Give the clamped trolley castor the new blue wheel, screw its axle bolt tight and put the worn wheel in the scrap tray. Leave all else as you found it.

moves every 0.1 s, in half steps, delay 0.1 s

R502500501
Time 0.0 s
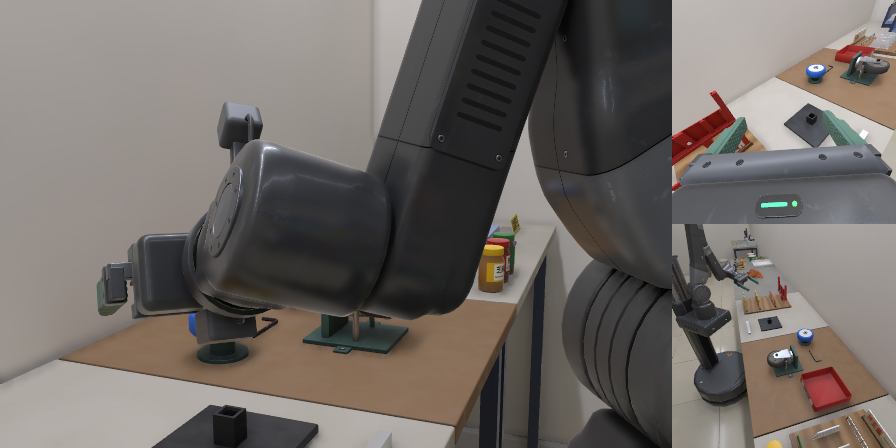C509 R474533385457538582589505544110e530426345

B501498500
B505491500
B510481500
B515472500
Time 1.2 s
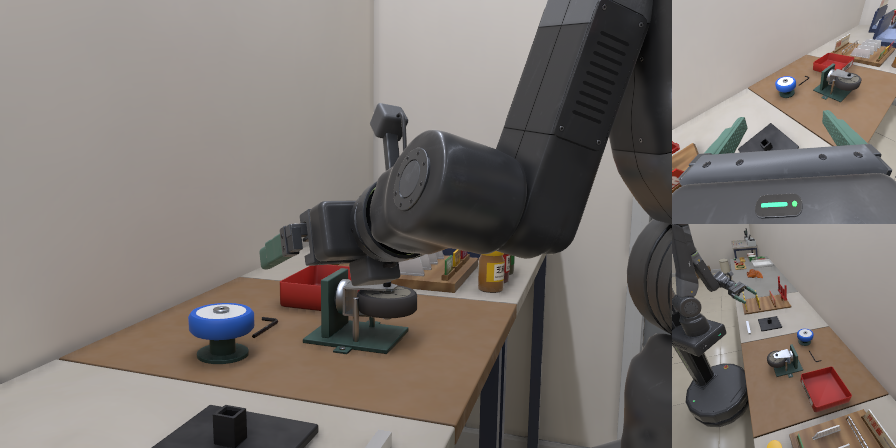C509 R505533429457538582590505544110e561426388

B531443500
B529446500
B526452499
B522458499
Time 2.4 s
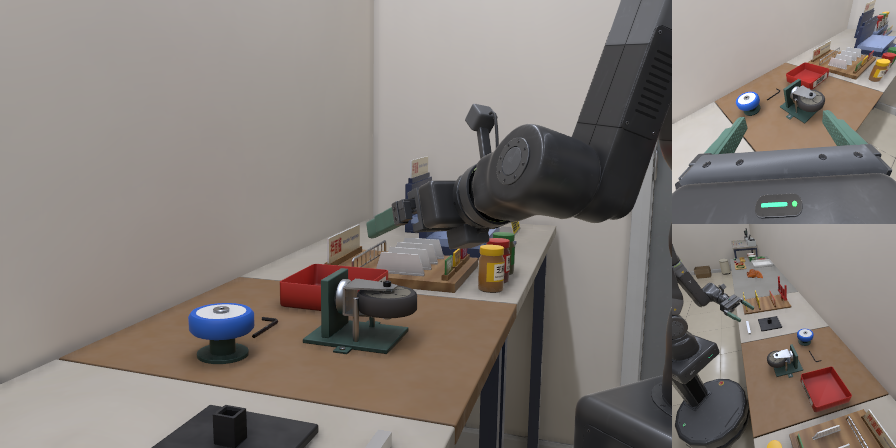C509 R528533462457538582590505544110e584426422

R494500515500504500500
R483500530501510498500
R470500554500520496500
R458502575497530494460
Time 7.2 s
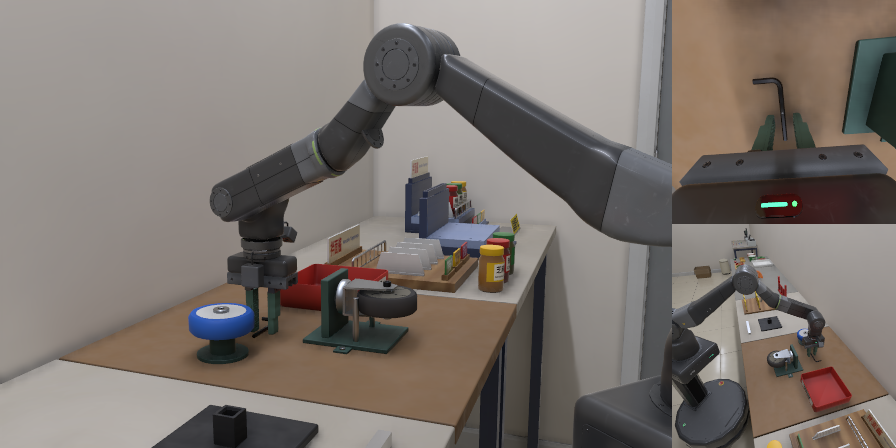C509 R472590532500600500593500463007e530482477

hold
hold
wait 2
R503482499
R503466499
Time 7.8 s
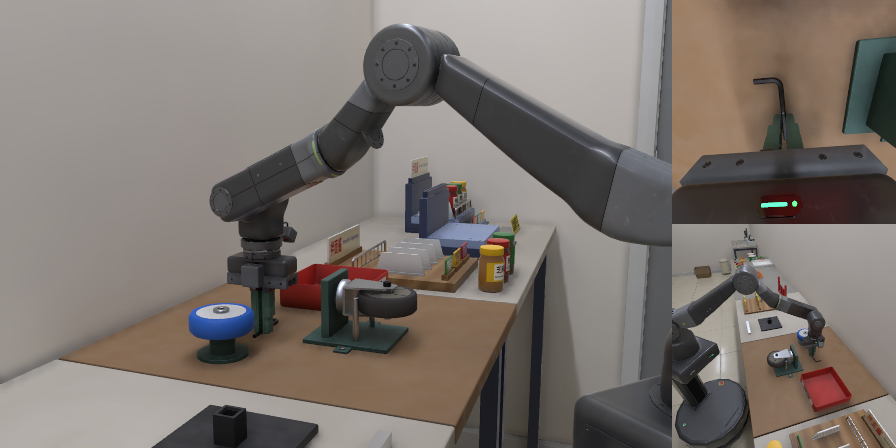C509 R472589532500600500593500463006e530482477

R505452498496506500500
R511444497488512500500
R519428495475524504500
R525418491462536506500
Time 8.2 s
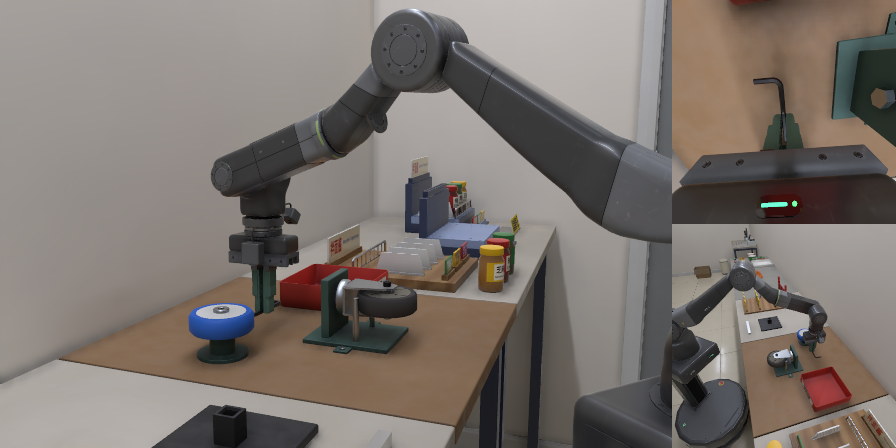C509 R473579531499600494591498458006e532478477

R531414490453544506500
R534416489446550507500
R534420489443554507500
R535424490443554507500
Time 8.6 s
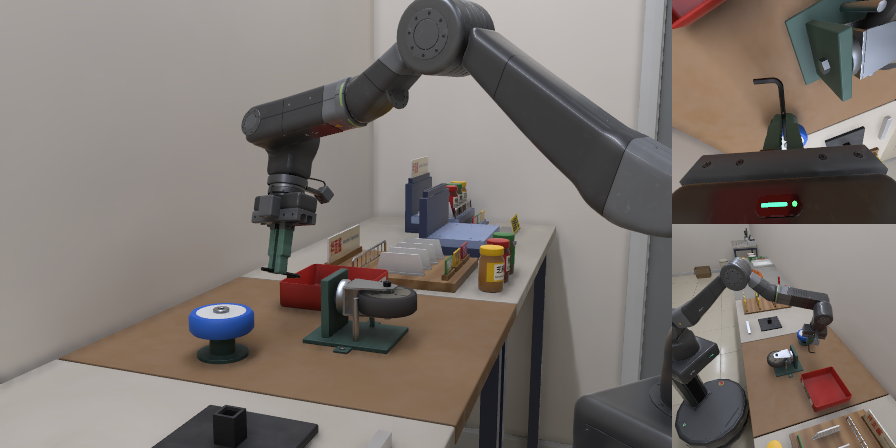C509 R480560529484590458568479430006e544472486

R534426492443554507500
R535428494442554506500
R537434495441554508500
R540438497442554509500
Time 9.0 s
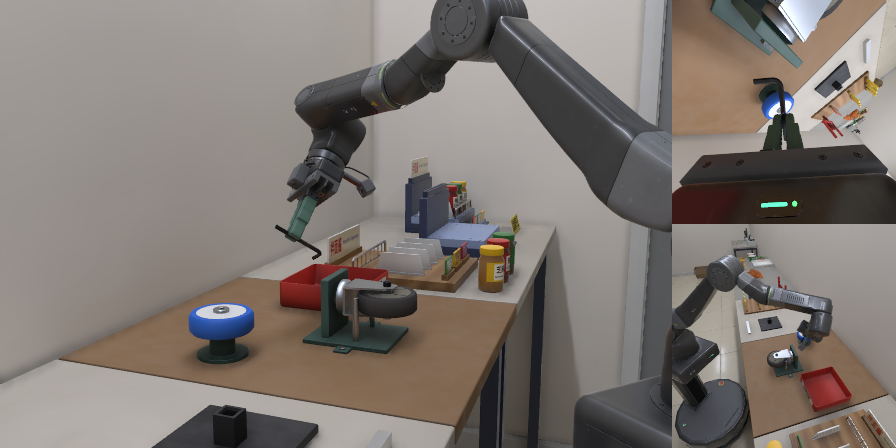C509 R486547528463569438543454422006e553468491

R546442500443554507500
R549450502443554507500
R555464503443554507500
R562478507443554507500
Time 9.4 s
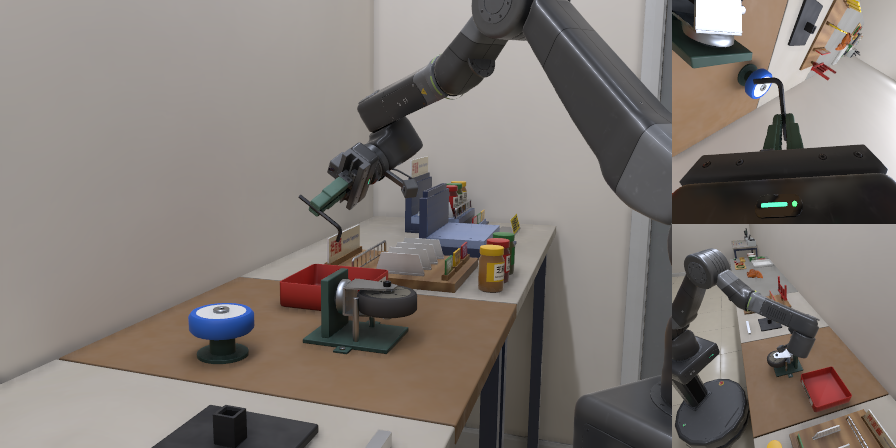C509 R498535529430535438514422439006e572458495

R566500509443554507500
R565518511446552507500
R564538513446552507500
R562548512449550506500
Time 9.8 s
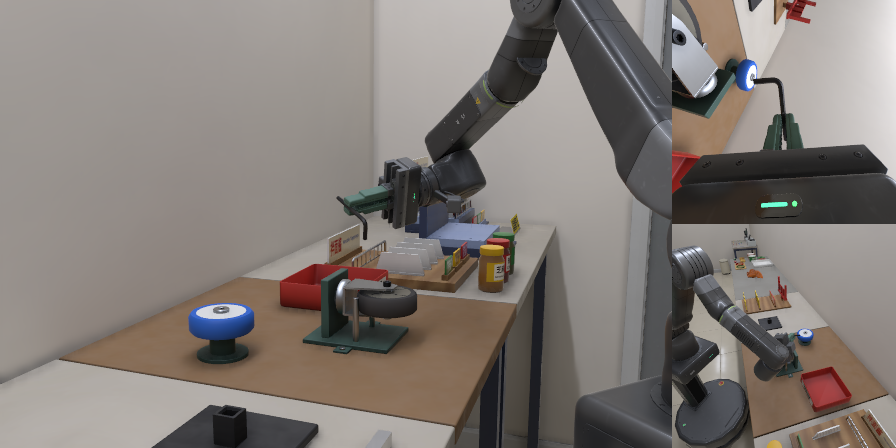C509 R510537531410513458501405468006e581456498

R554554510456542505500
R542552507468530505500
R526548503480518503500
R515538502490510501500
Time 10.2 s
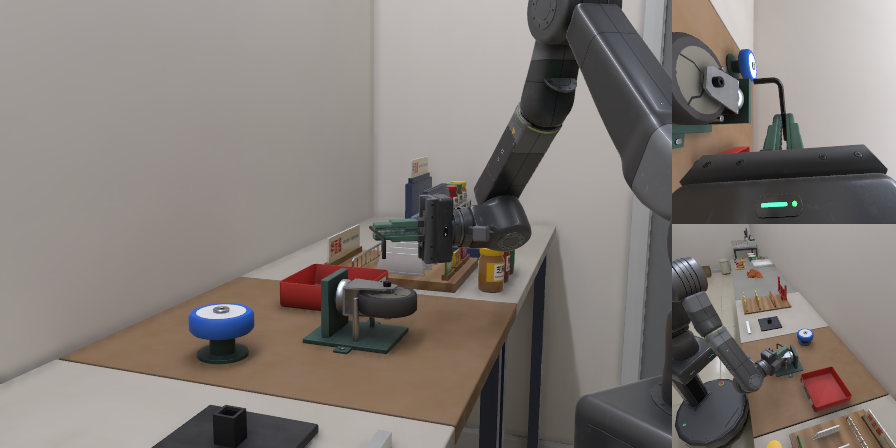C509 R521549534401500484500400499006e590463506

R506528497
R504518497
R501510498
R501506498
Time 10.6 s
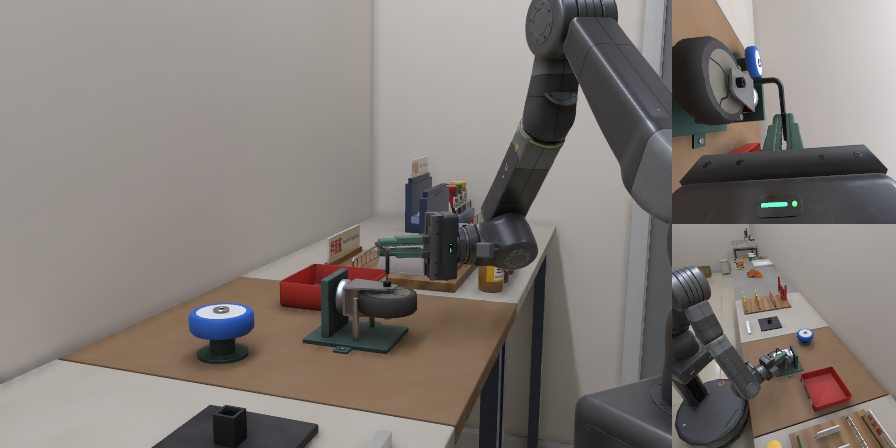C509 R522554534401499486501400500006e590466509

hold
hold
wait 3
R497498498
hold
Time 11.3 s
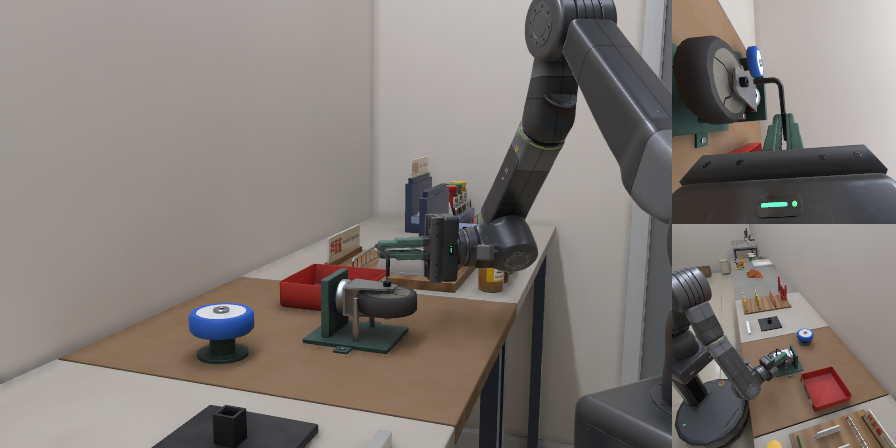C509 R521555534401500486500400500006e590466509

hold
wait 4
R502504497
R503508495501502498500
R502508497
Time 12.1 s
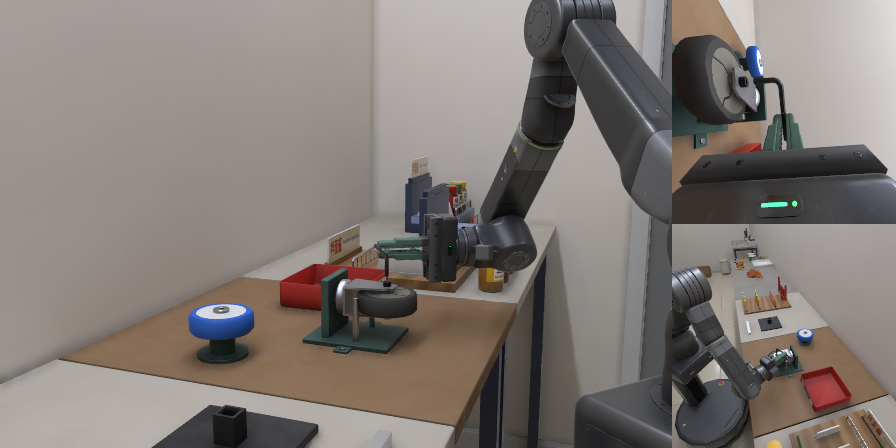C509 R521555533401500486500400500006e589467510

R501504498
R500504500
R501504498
R501504498
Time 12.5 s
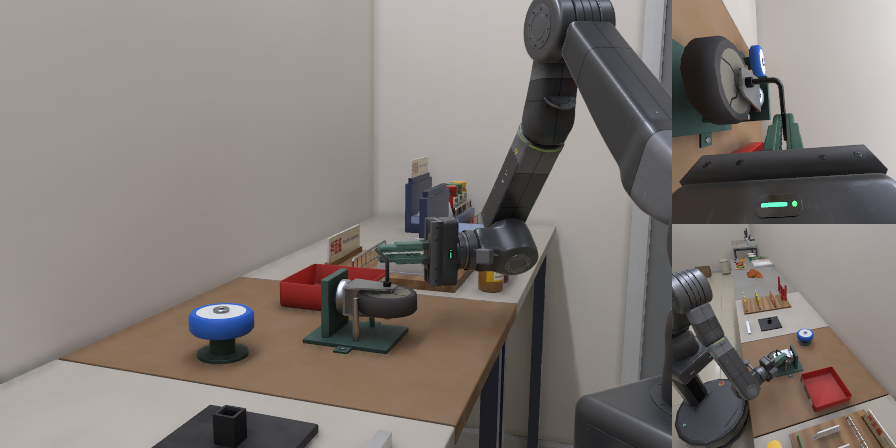C509 R521557533401500487500400500006e589467510

R501504498
R501504498
hold
hold
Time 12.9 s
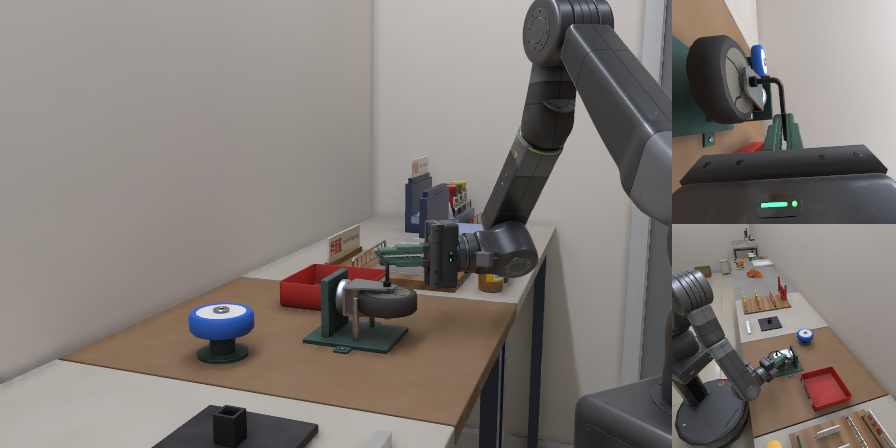C509 R522558533401500487500400500006e589468511

hold
hold
R497498498500494500500
R493498496500490500500
R489500496500488500500
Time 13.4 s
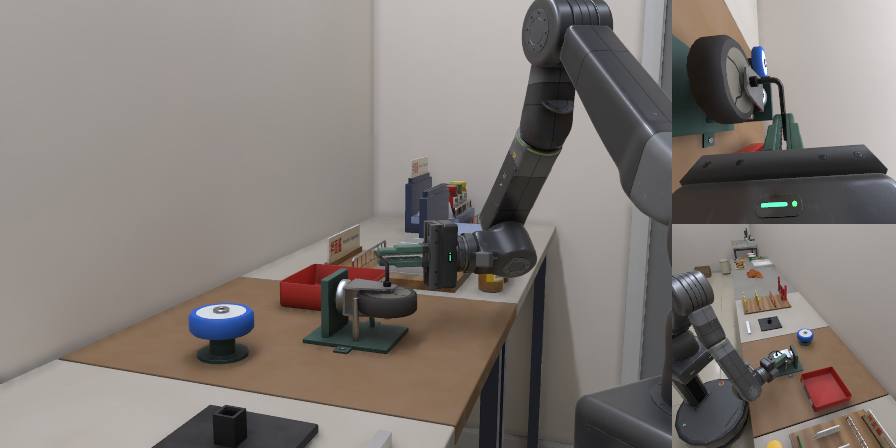C509 R521558533401500484500400500006e589468511

R487500495500486500500
R485500494500482500500
R482500492502476501500
R480500491500470500500
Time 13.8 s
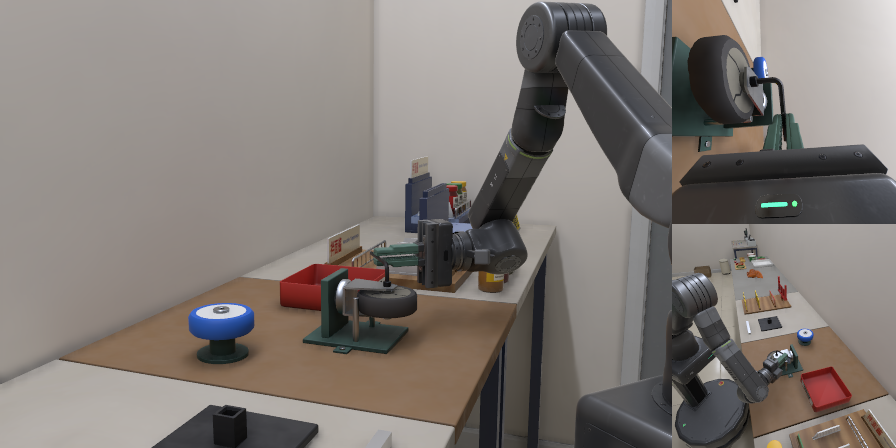C509 R520558533404500472500400500006e587471512

R479500488500466500500
R478500486500464500500
R478500486502464501500
R479500484502466501500
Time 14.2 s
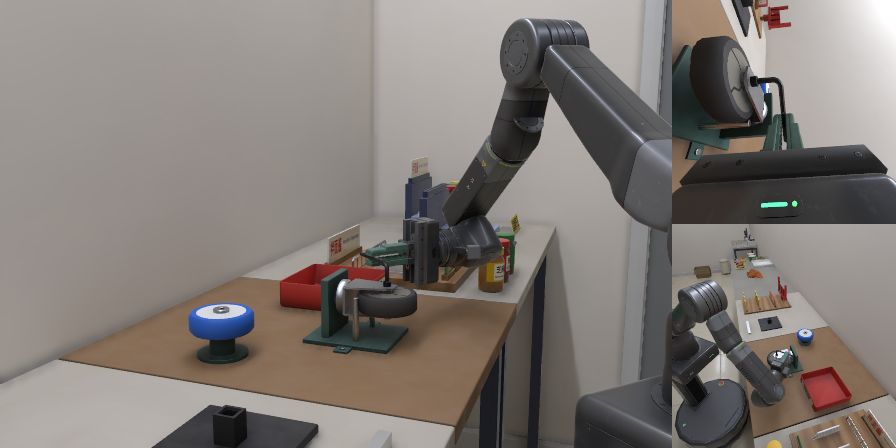C509 R516558531416500445500400500006e580478514

R482500483500468500500
R487500486500474500500
R490500490502482501500
R497500494502496501500
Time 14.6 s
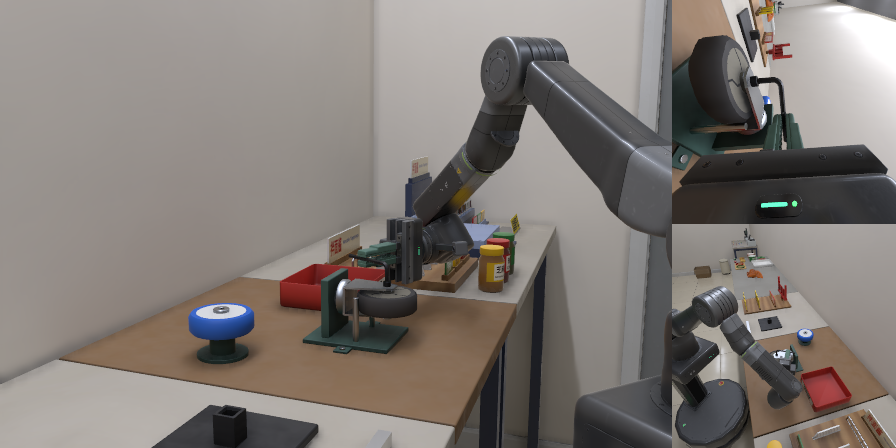C509 R514558529429500430500400500006e574483515

R501498498500506500500
hold
hold
hold
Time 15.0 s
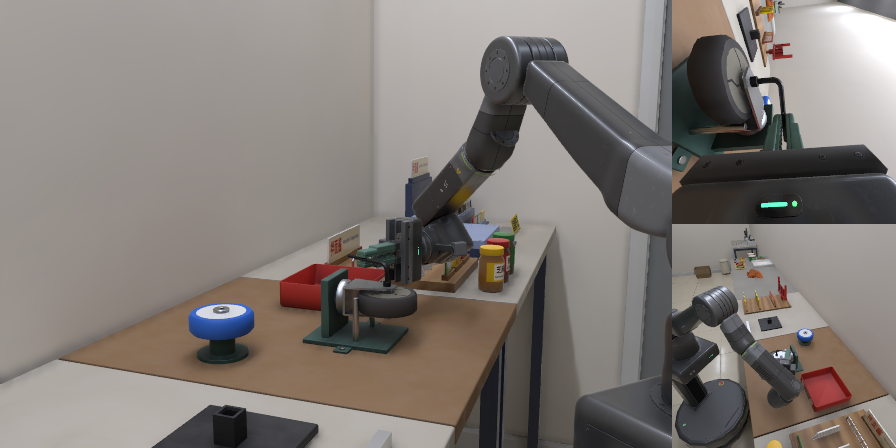C509 R514558529427500432500400500006e575482515

hold
R501494498
R501490498
R501488498
R501490498
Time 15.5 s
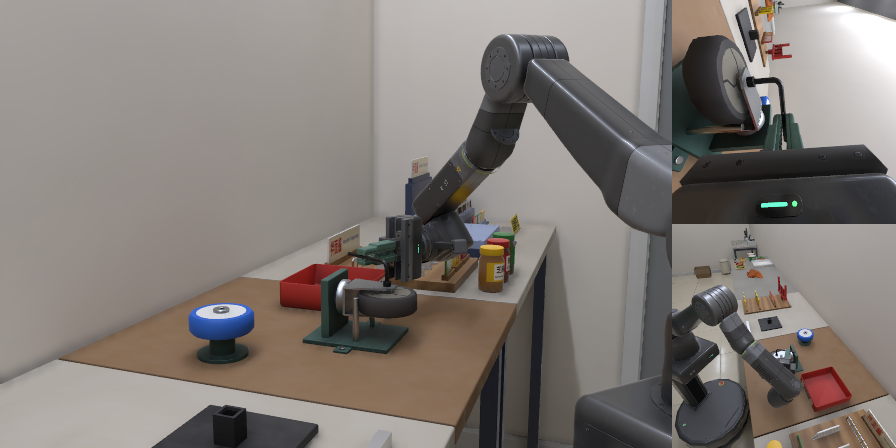C509 R514557529427500432500400500006e575481515

hold
hold
hold
R501486494
R501472487
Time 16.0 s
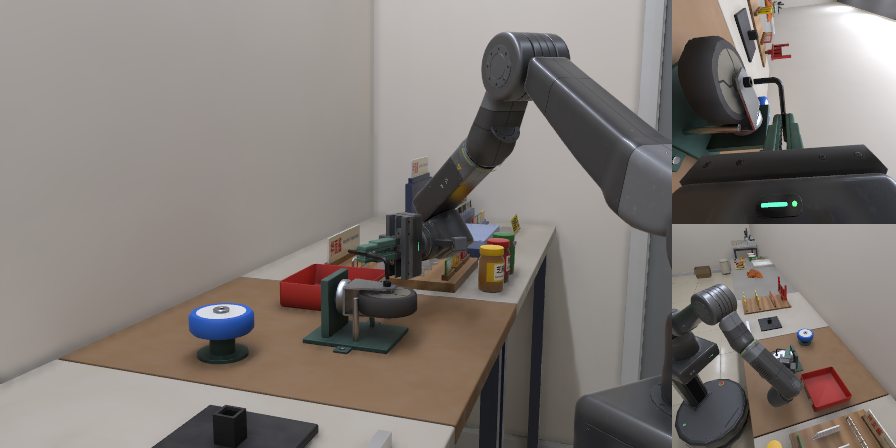C509 R514556529427500432500400500006e576480514

R500470475504500497500
R501480462507502492500
R500498443514504478500
R501514428523508463500
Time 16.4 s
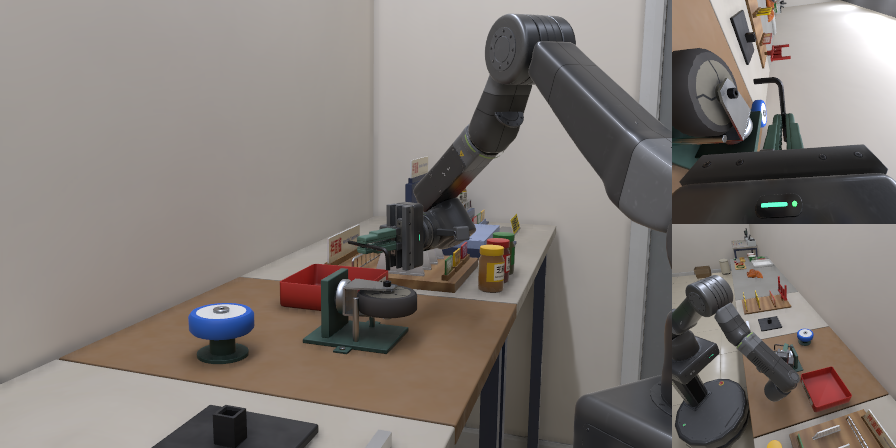C509 R514551523426506433495400497006e576469507

R504530420534510448500
R506542419541512436500
R508548424543512430500
R511548431545512431500
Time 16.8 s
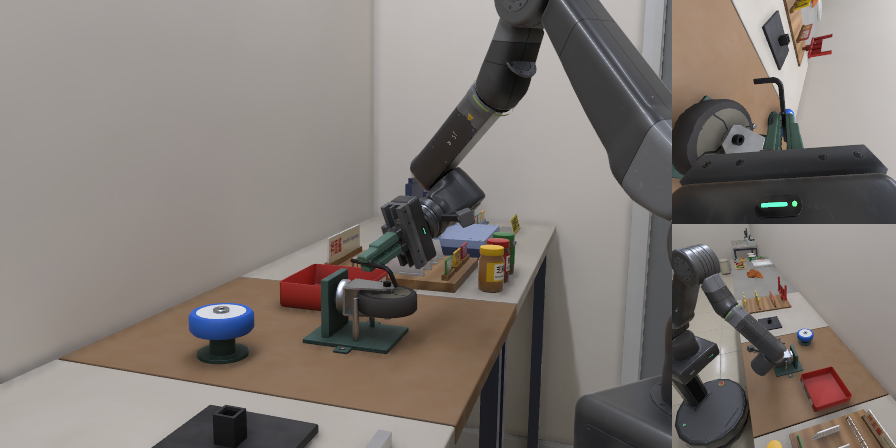C509 R514557508430544443462410478006e575453492

R514548437544514433500
R515548440544514433500
R514550446541512438500
R512550450537512445500
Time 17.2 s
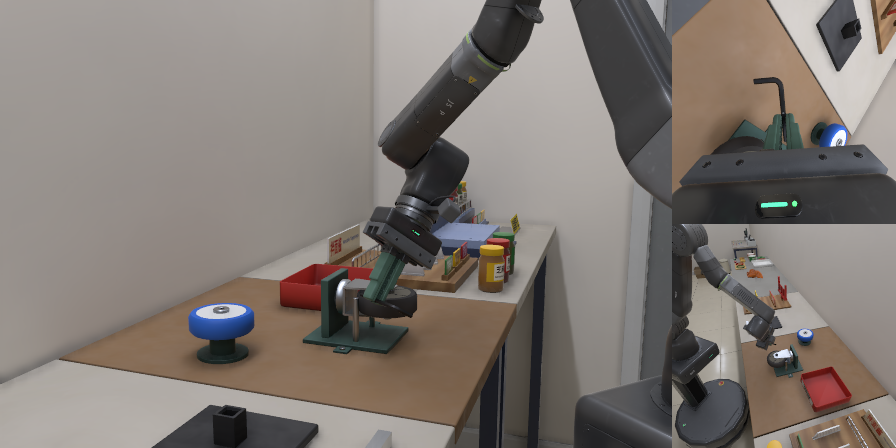C509 R518569493465590474420457459006e567439461

R513554457532510451500
R510556462527508460500
R507552474519506474500
R506544485511504485500
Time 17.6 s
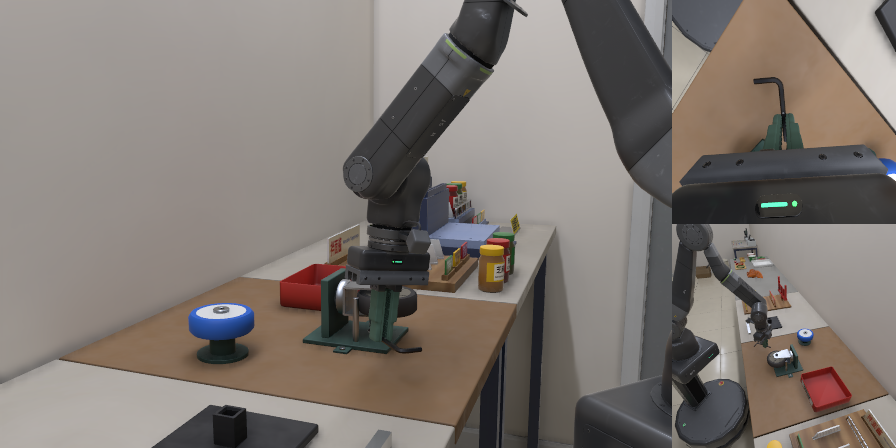C509 R520581484495600497409495459006e554443452

R506538494
R504532497
R503520499
R503508499500502500520
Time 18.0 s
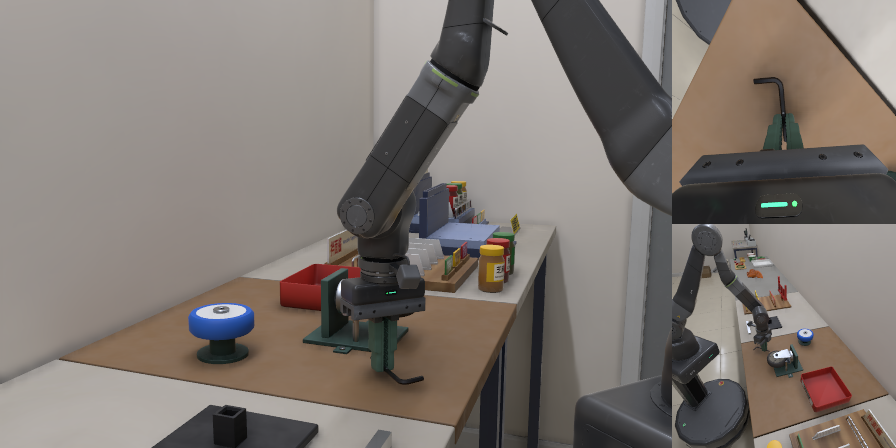C509 R520589483500600500408500460006e549447453

R503502499
hold
hold
hold
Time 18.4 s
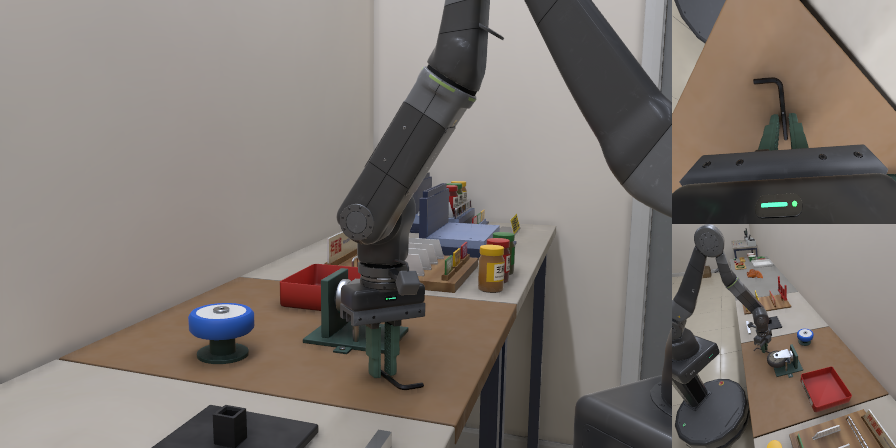C509 R520589483500600500408500461025e548448453

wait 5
R503498502
hold
R504500500
hold
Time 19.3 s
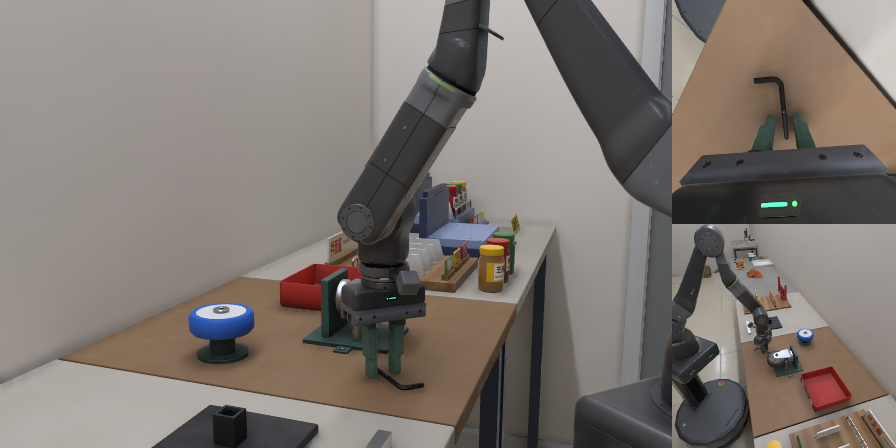C509 R520590483500600500408500461026e548448453

hold
R502488501500502500500
R502476501500506500500
R502462501500520500500
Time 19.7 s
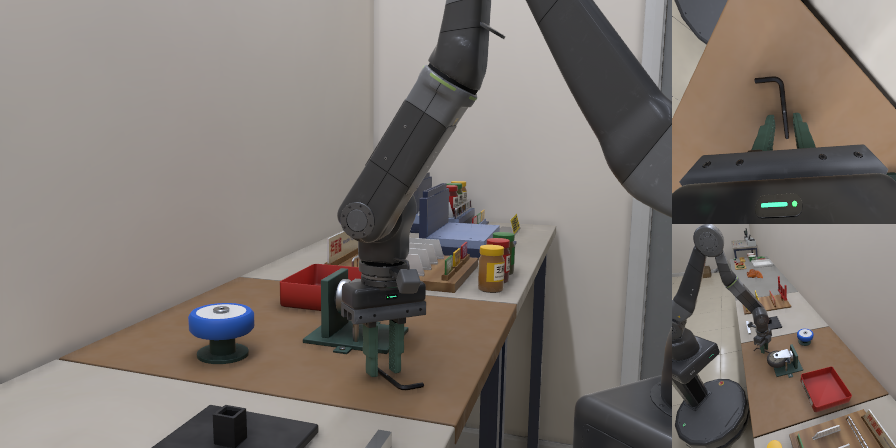C509 R520587483500600500407500463026e550446453

R503450504500536500504
R504438514500556500500
R505430524500576500500
R507428533500590500500
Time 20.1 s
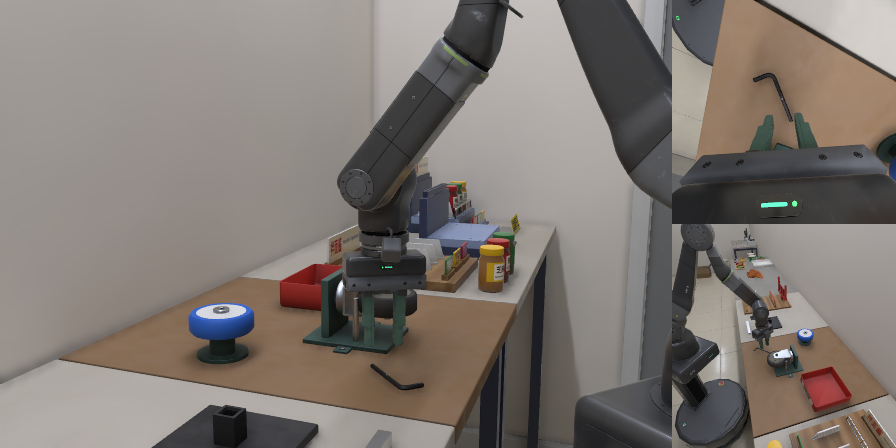C509 R521577485500600500400500494030e556442451

R507432541500598500500
R507440545500600500500
R507446550500602500500
R507452554500602500500
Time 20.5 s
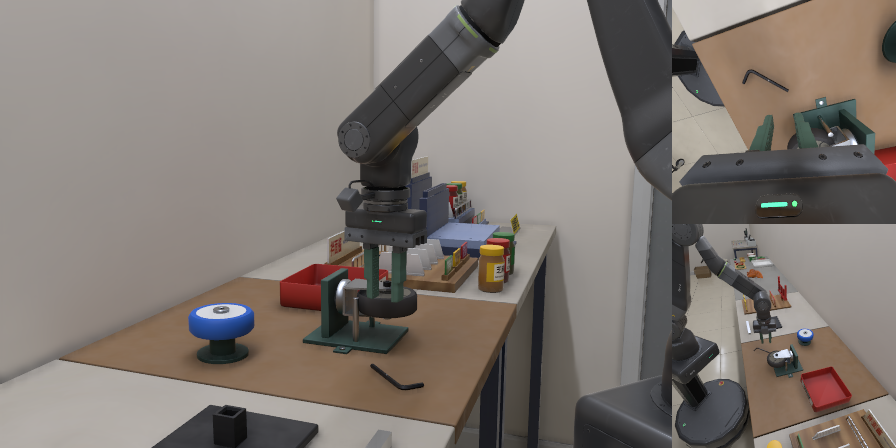C509 R522562496500600500428500569030e567436451

R508460559500602500500
R510472568500602500500
R512484573500598500500
R509504569500588500500
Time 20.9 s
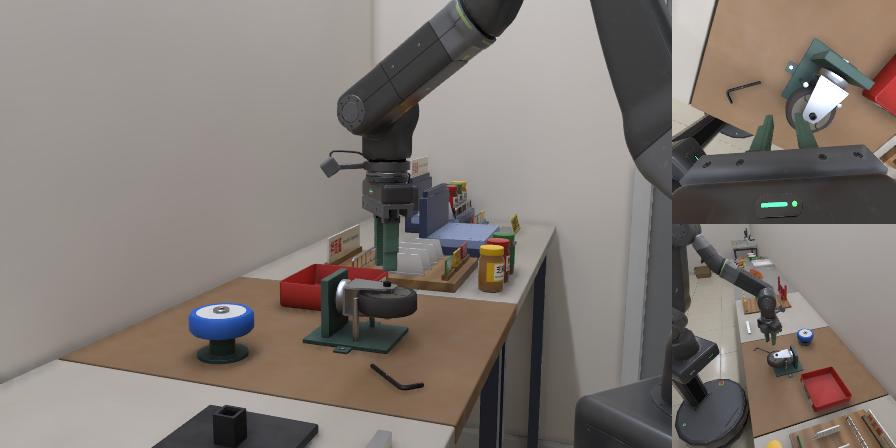C509 R523555510499600499494501600030e569436457

R508522559501574498500
R506534538501556498500
R504538518502538501500
R503532506502522501500
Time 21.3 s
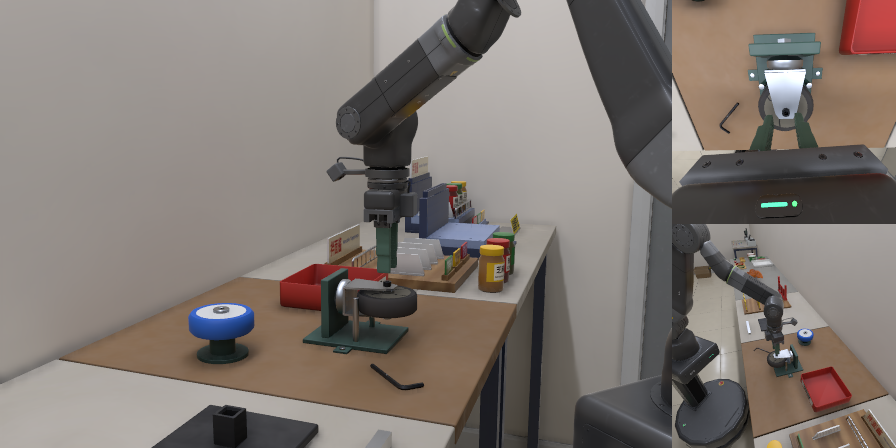C509 R524561519500600499535501594030e566440463

R502522501500510500500
R501514498
R501508498502500501489
hold
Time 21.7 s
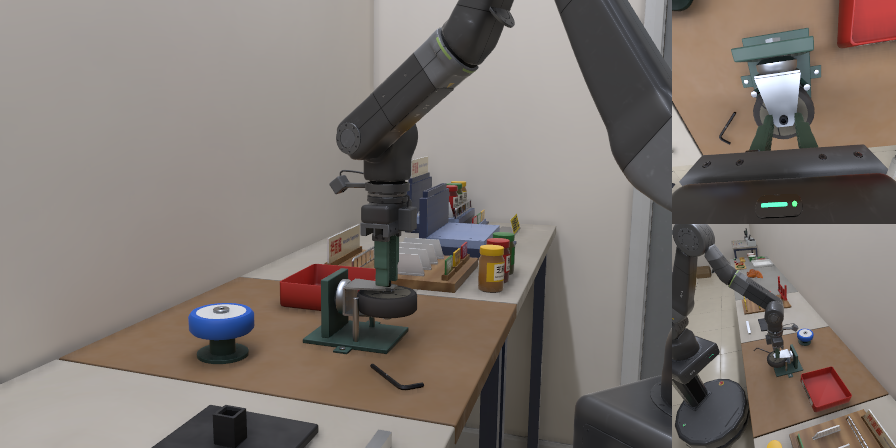C509 R524566519500600500542500591030e564443466

hold
hold
hold
hold
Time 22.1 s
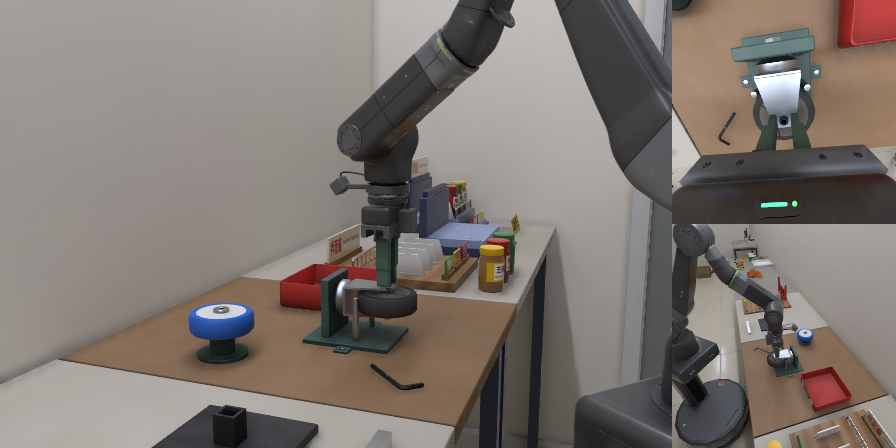C509 R524566519500600500541500591019e564443465

hold
hold
R503500499
R503502499498500499481
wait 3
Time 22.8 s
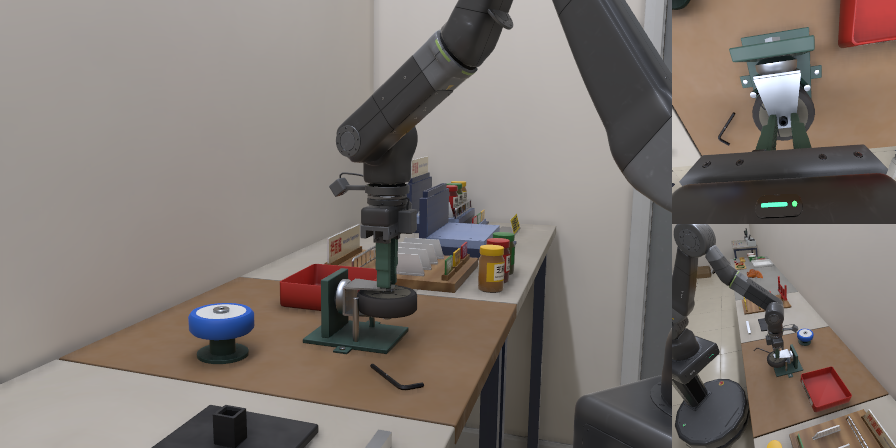C509 R524566519500600499541501591014e563443466

hold
hold
R503498499502492501500
R503498499502450501500
R503498499500406500500
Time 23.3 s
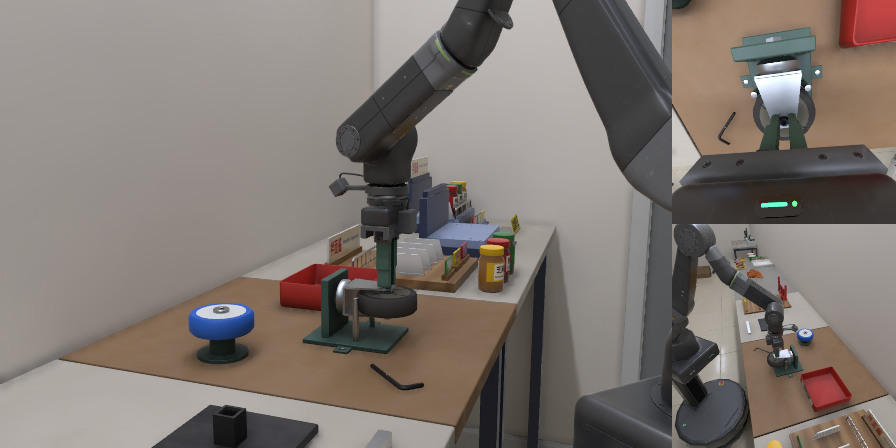C509 R524566519500600500535500594012e563443466

R503498499500386500500
R503498499500382500500
R503498499500380500500
R504498500502380501500
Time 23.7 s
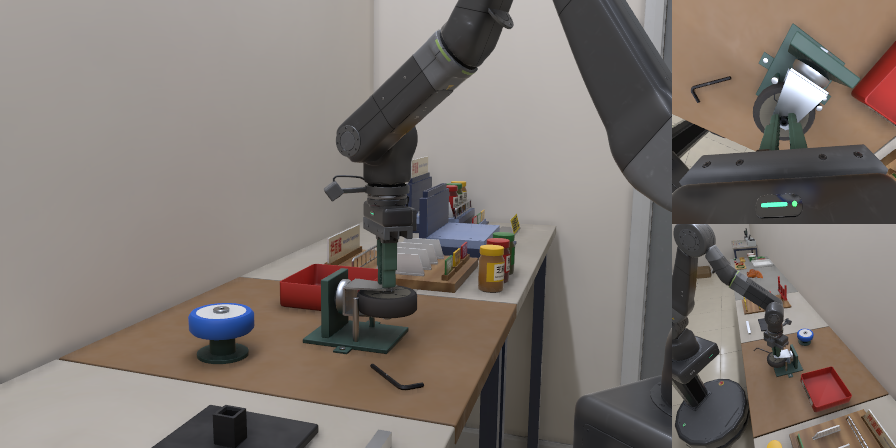C509 R524566519500600499454501589012e563443466

R504498500502380501500
R503498502500380500500
R502498501500380500500
R502498501500380500500
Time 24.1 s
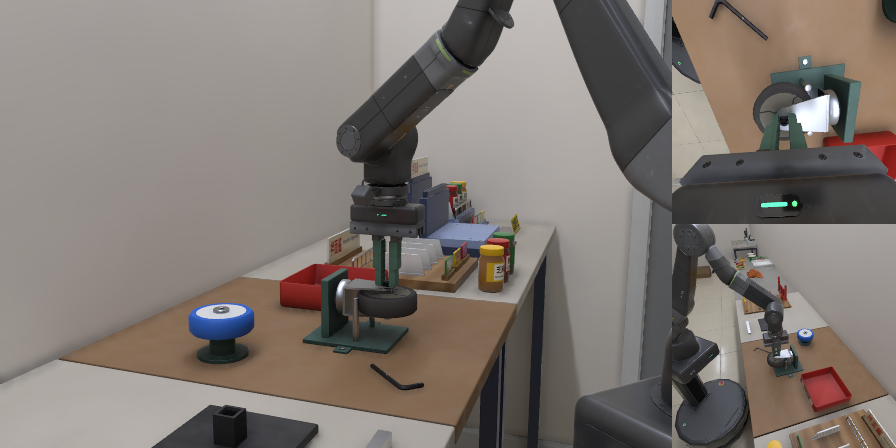C509 R524566519500600499402500520012e563443466

R502498501502380501500
R502498501502380501500
R502498501500380500500
R502498501500380500500
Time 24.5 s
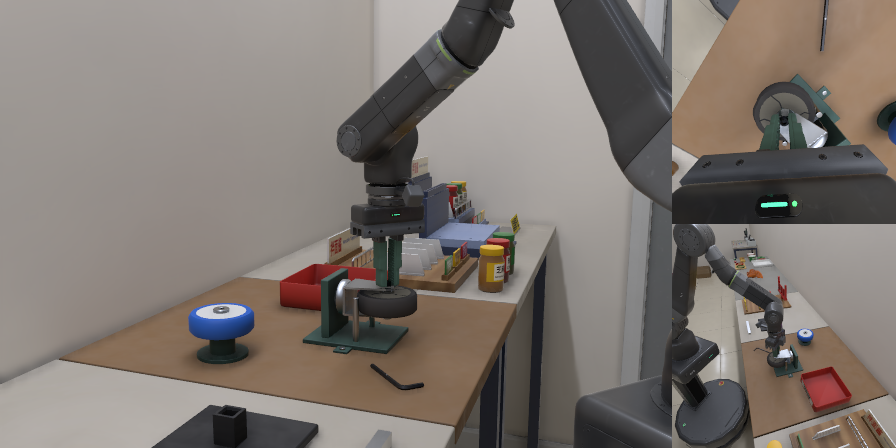C509 R524566519500600500423500436012e563443466

R502498501500380500500
R500498500499380502500
R500498500499382502500
R500498500501382503500
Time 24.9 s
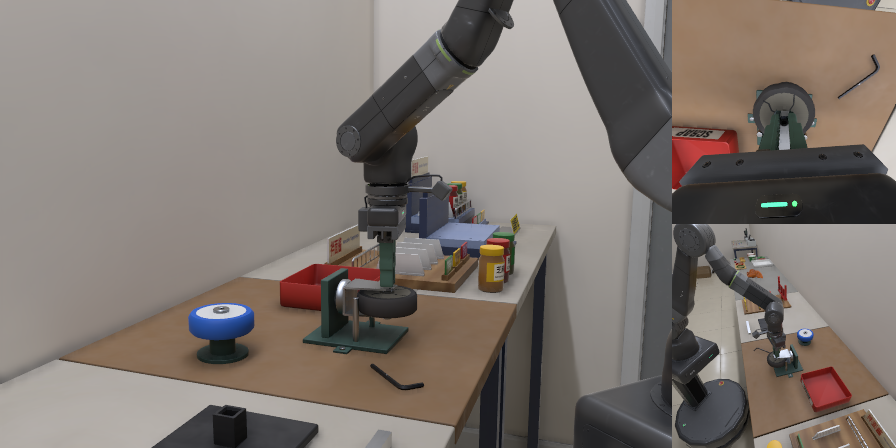C509 R524566519501600500490500401012e563443466

R500498500502380501500
R500498500500380500500
R501498498500380500500
R501498498499380502500
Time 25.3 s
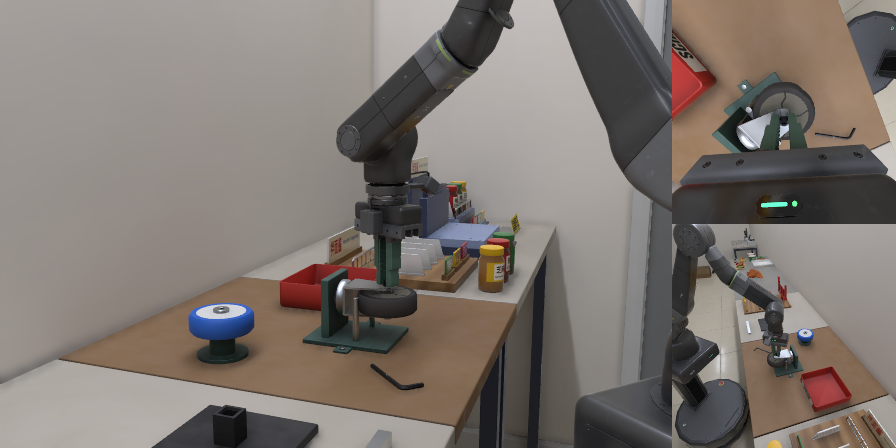C509 R524566519501600500570499429012e563443466

R501498498499380502500
R501498498499380502500
R501498498502380501500
R501498498501388503510
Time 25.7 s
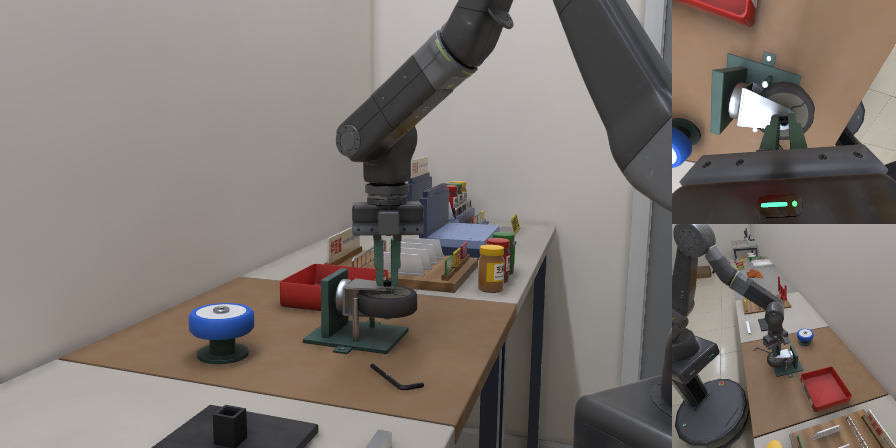C509 R524566519501600500598500521012e563443466

R501498498499430502507
R503498499500474500500
hold
hold
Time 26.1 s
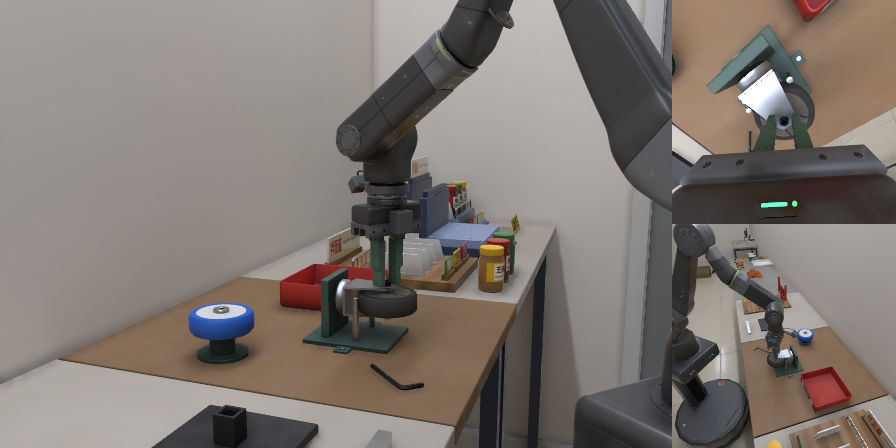C509 R524566519500600500580500560022e563443466

hold
hold
hold
R501498498500550500500
R501498498500598500500
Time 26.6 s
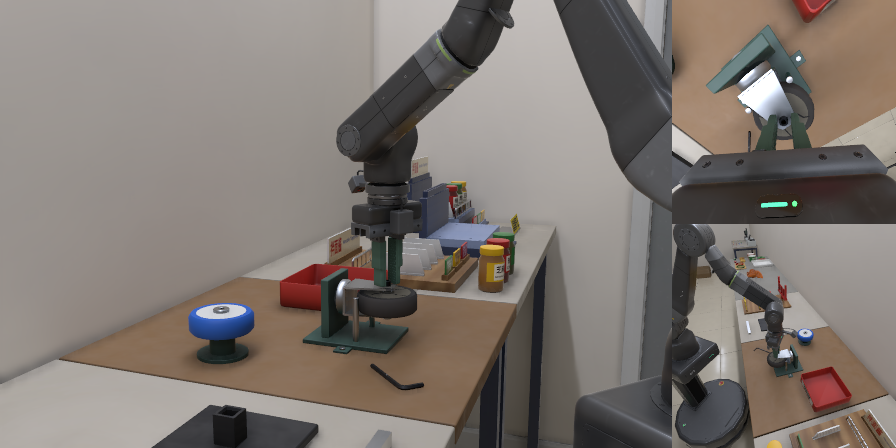C509 R524566519500600500583500556019e563443466

R501500498500618500500
R504500497500620500500
R503498499500620500500
R503498499500618500500
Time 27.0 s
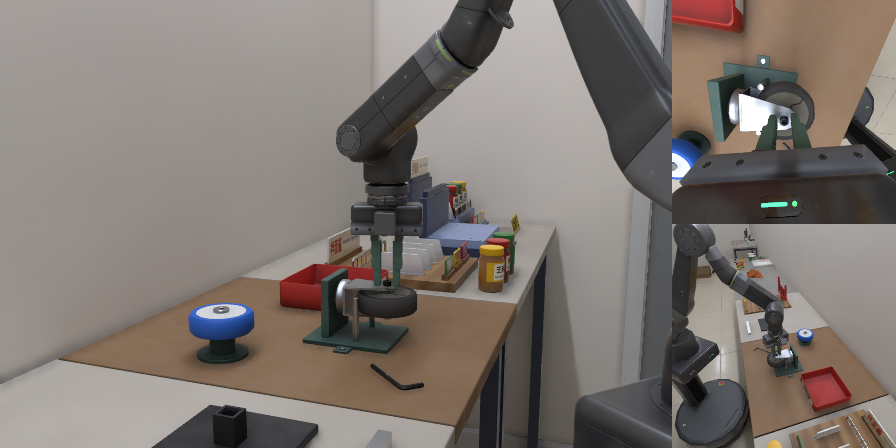C509 R524566519500600500596500473019e563443466

R503498499500618500500
R501498498500620500500
R501498498500620500500
R501500498500620500500
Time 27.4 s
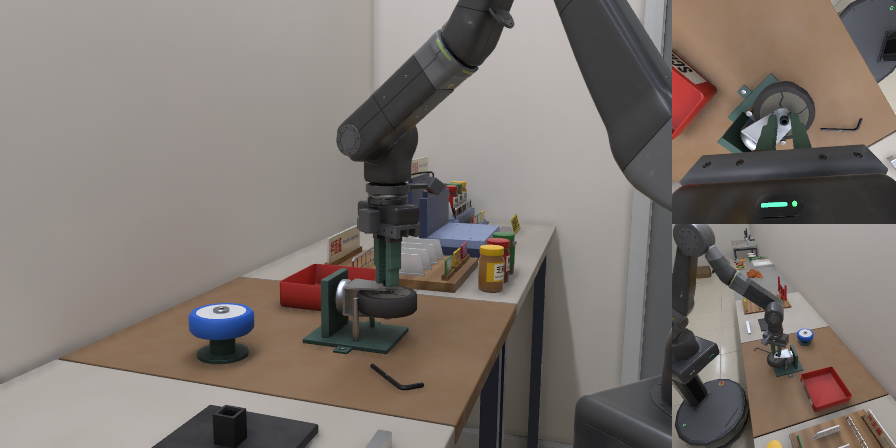C509 R524566519500600500530500405019e563443466

R503500499500618500500
R503498499500618500500
R503498499500620500500
R503498499500620500500
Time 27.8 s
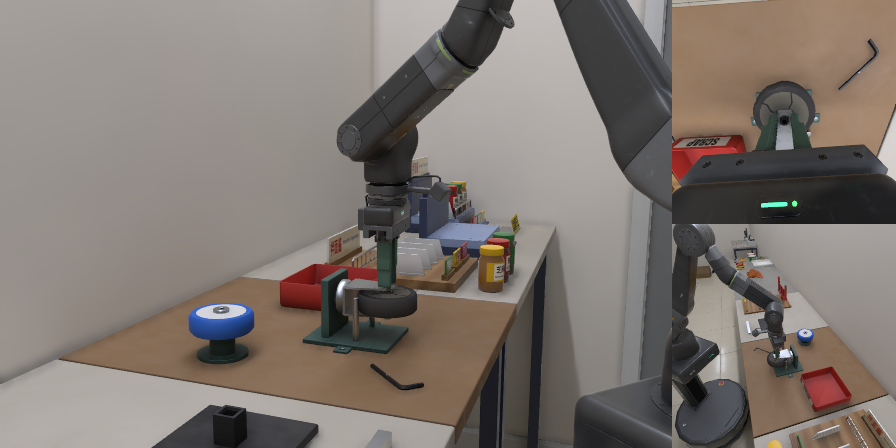C509 R524566519500600500445500416019e564443466

R501498498500620500500
R501498498500620500500
R501498498500618500500
R503498499500618500500
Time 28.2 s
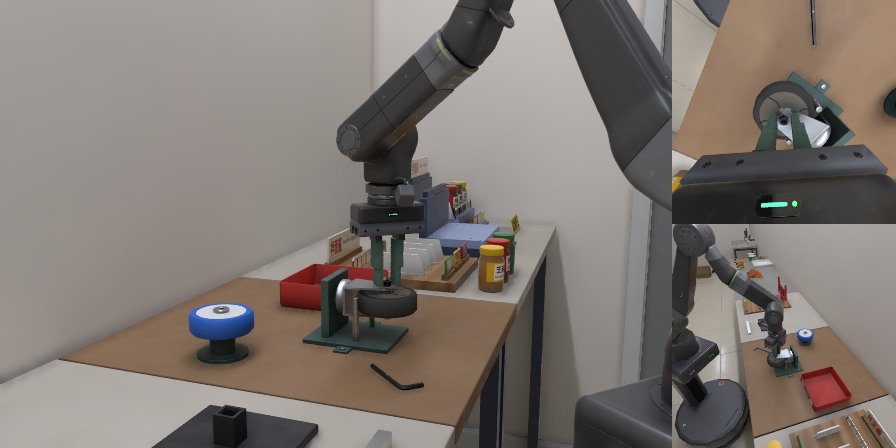C509 R524566519500600500401500489019e563443466

R503500499500620500500
R503500499500620500500
R501498498500618500500
R501498498500610500489
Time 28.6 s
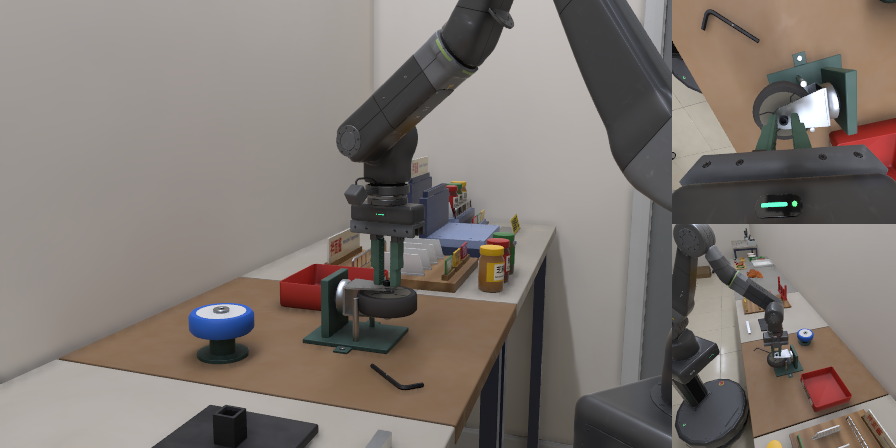C509 R524566519500600500429500570019e563443466

R503498499500570500500
R503498499500526500500
hold
hold
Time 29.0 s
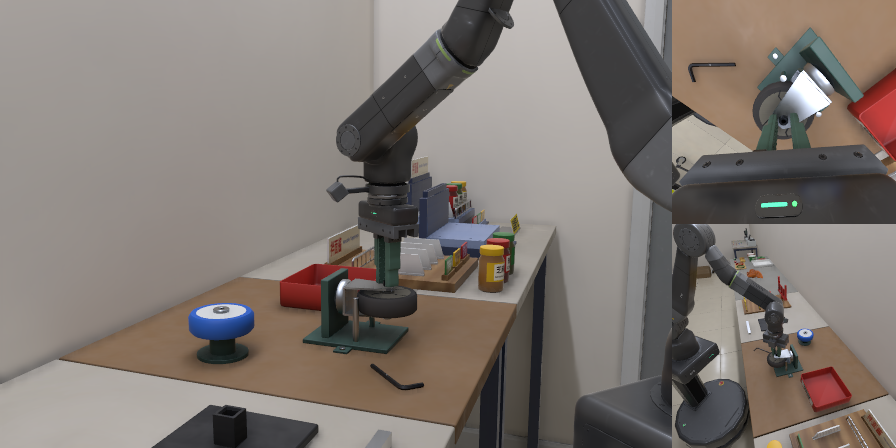C509 R524566519500600500454501589012e563443466

hold
R501498498502492501500
R501498498502452501495
R501498498500406500500
